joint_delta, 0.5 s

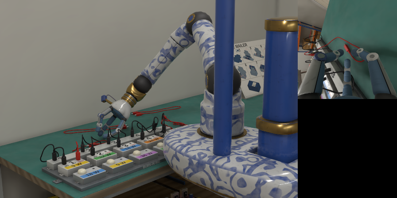R joints 39 59 41 106 31 33 56, 528 131 46, 10 76 -64, -8 -63 -77, 23, tips 0 -19 146, 17 10 147, -17 10 146. Torso joints 491. Base. Camera -845 1162 599, 71 -66 -24, -68 -73 -2

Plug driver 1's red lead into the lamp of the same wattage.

R461527504494508463498500t500500500i500499499m500500500 B500500500
